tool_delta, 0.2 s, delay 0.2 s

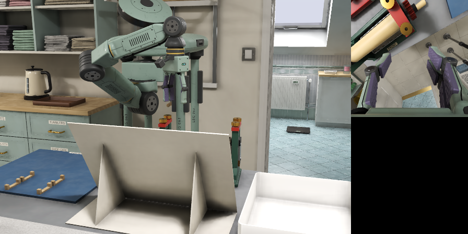R 0 239 1366, 0 100 0, -66 1 75, 67. Base. Camera 1358, 0 22 98, 100 1 0

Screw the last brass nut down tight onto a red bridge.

R420512498500500415533 B500500500
